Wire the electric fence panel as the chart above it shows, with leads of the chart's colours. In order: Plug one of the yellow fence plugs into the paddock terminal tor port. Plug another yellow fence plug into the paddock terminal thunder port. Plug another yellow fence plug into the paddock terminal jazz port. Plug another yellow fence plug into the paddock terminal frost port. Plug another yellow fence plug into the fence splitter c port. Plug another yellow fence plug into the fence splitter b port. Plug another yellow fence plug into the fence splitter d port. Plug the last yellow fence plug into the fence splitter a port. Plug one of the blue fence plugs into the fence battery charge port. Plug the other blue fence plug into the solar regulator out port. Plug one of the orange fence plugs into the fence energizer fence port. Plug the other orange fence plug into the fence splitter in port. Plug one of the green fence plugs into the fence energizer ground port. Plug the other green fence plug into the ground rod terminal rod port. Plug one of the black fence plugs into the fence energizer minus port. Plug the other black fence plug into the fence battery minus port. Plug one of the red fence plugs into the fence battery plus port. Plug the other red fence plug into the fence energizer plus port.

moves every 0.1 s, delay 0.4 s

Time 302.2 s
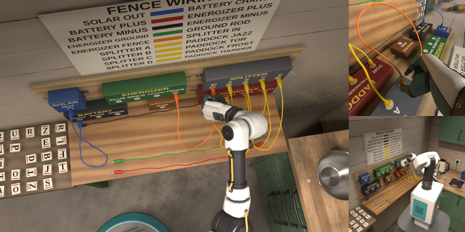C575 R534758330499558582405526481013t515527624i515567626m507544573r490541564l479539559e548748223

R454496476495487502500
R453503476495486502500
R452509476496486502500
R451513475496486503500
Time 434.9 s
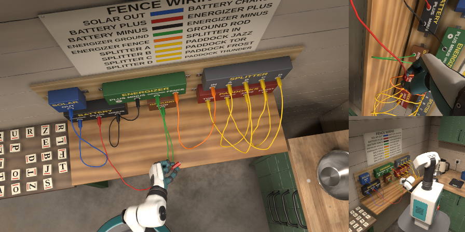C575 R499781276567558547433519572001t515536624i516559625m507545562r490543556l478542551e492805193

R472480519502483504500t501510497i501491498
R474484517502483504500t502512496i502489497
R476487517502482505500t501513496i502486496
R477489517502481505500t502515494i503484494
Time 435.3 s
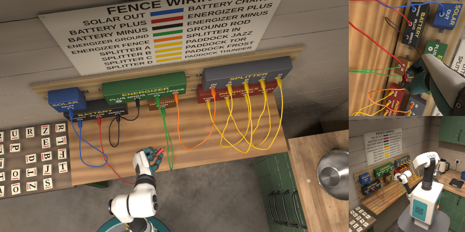C575 R484768286553561558420515558001t515536624i516559625m507545562r490543556l478542551e480799210

R478490516502481505500t502517494i503483494
R479492516502481505500t502519493i503481493
R481493516502481504500t502520492i503481492
R483496516502480503500
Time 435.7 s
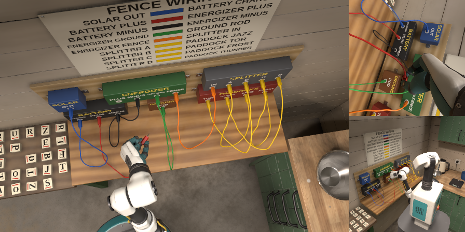C575 R473762294533562571407508536001t515536624i516559626m507545562r490543556l478542551e489795218

R485498516502480503500
R488500515502481503500
R490502515502482502500
R492504515503482501500
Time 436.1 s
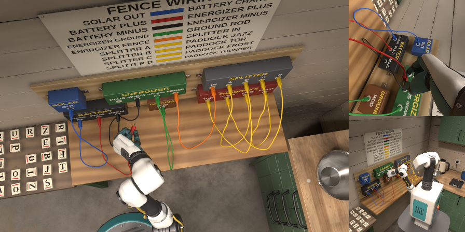C575 R464759302509562578400503509000t515537624i516559626m507545562r490543556l478542551e503790223

R494505517503482501500t502517494i503484494
R495505521502487501500t502519493i503482493
R495506522501492501500t502513496i502487496
R495503514501496500500t502511497i502489497
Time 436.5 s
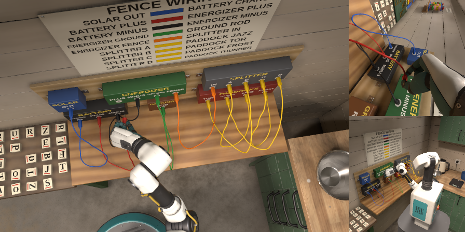C575 R459760308486560579402500482000t514537624i516559626m507545562r490543556l478542551e512784226

Rt501510497i501492497
R499498499i501491497
hold
hold
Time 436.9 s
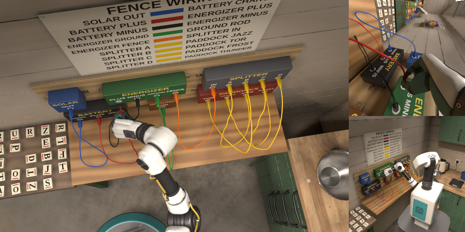C575 R456763318472557577406499466001t515536624i516559626m507545562r490543556l478542551e509780231

hold
hold
hold
R499498497
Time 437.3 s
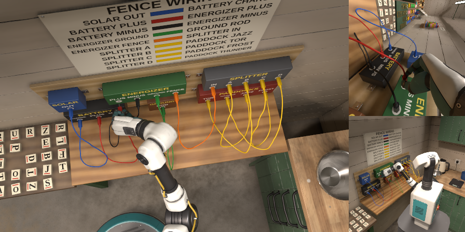C575 R456763318472557577406500465001t514536624i516560626m507545562r490543556l478542551e509780231

hold
hold
R499498498
hold
hold
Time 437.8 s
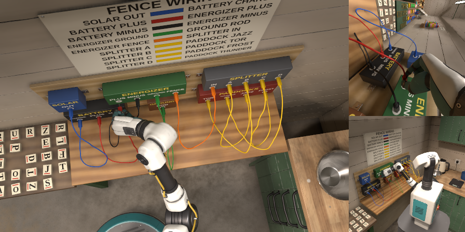C575 R456763317472557577406500466001t514536624i516560626m507545562r490543556l478542551e509781231

R497498500499504500500
R496497501498507500500
R496496502
R497497503
R498498503
R499499502
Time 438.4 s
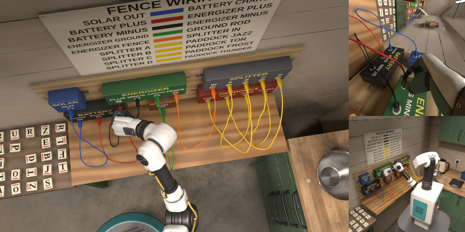C575 R456763318474558577405500469001t514536624i516560626m507545562r490543556l478542551e507782231

R499499502
R499498503
R498498503
R498498502
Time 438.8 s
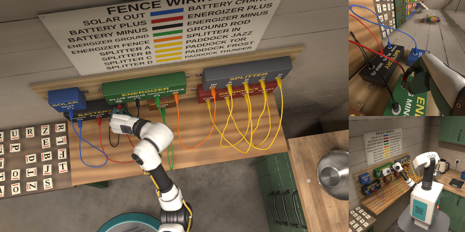C575 R455763319476559577404499471001t514536624i516560626m507545562r490543556l478542551e505781232

R499498502t502512496i502489496
Rt501514495i502487496
Rt501516494i502485495
Rt501517493i503483494
